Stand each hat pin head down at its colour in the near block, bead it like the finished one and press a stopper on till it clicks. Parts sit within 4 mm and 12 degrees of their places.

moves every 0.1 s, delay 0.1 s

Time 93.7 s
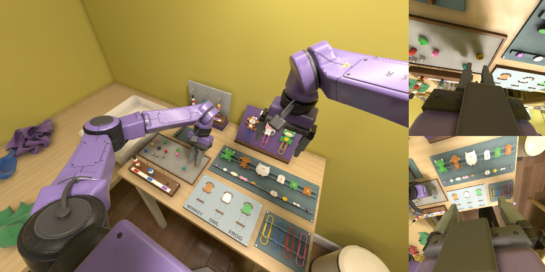C547 R550595328500600500585500448094e581528251 L490658356479590463586500449025e431592334

hold
hold
L500506500
L500513500
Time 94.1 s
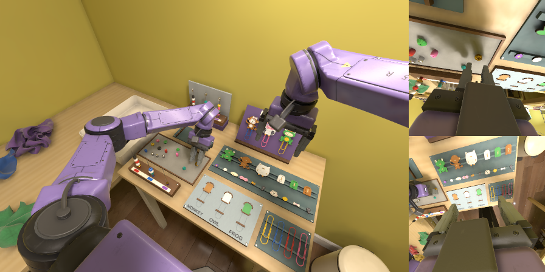C547 R550595328500600500585500448094e581528251 L491658356479591463586500450025e432592334

L500517500
L500515500
L501509500
L501504500
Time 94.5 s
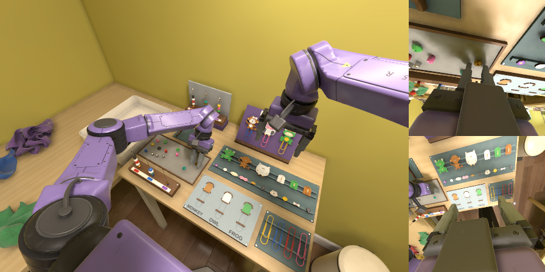C547 R550595328500600500585500448094e581528251 L491663356479591463586500450025e433594334

hold
hold
L500500500500500500490
hold
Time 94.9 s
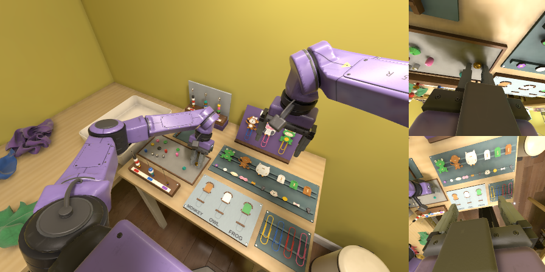C547 R550595328500600500585500448094e581528251 L491664356479591463586500450025e433595334

hold
hold
L498493500
L494481499500500500496
L490466499
